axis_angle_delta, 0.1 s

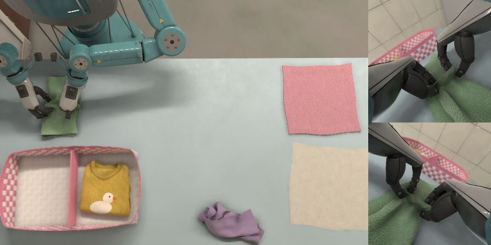R 454 -52 800, 3 28 -96, 99 10 6, 23, tips 16 26 125, 21 62 126, 4 65 125. L 457 19 802, 1 -27 -96, -98 18 -7, 15, tips 16 -27 125, 21 -54 126, 4 -62 126. Base. Camera 818 418 2042, -23 0 -97, 1 100 0

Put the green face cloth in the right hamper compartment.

right position: -0.1 -0.1 -0.5; rotation: -0.41 0.87 -0.25 0.4; gripper: 0.4; thumb: -0.1 0.7 0.0; index: 0.0 -0.5 0.0; middle: 0.0 -0.4 0.0
left position: 0.0 0.1 -0.4; rotation: 0.41 0.90 0.15 0.3; gripper: 0.0; thumb: -0.1 -0.8 -0.1; index: 0.0 0.7 -0.2; middle: 0.0 0.6 -0.1
base: 0.0 0.0 0.0
